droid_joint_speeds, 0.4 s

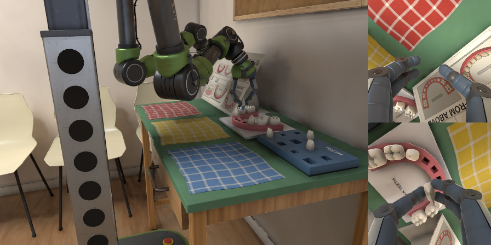R joints -43 8 104 -36 -93 -122, 454 42 891, 0 0 -100, -92 38 0, 7, tips 0 -13 145, 12 10 146, -12 12 146. L joints 17 -9 129 -15 -82 -160, 415 355 922, 0 0 -100, 76 65 0, 28, tips 0 23 145, 12 -22 146, -12 -22 147. Torso joints 642. Base. Camera -52 -913 1147, 26 92 -30, 96 -28 -4

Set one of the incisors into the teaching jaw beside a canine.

[-0.14, 0.13, -0.21, -0.07, -0.07, 0.25, 1.00, 0.000, 0.000, 0.000, 0.000, 0.000, 0.000, 0.000, 0.000, 0.000, 0.00, 0.00, 0.00, 0.00, 0.00, 0.00, 0.77, 0.000, 0.000, 0.000, 0.000, 0.000, 0.000, 0.000, 0.000, 0.000, 0.000, 0.000, 0.000, 0.000]
